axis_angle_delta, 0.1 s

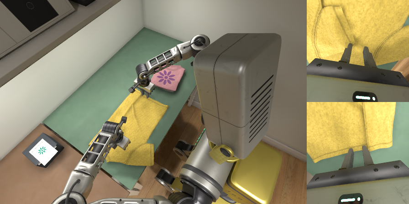R 491 -157 807, 0 0 -100, 100 4 0, 26. L 408 153 806, 0 0 -100, -100 -4 0, 32. Base. Camera 137 228 1595, 31 -41 -86, -81 -58 -2

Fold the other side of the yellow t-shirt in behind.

right position: 0.0 0.0 2.0; rotation: 0.53 -0.84 0.13 0.1
left position: 0.0 0.0 2.0; rotation: -0.01 -0.98 0.21 0.2
base: 0.0 0.0 0.0
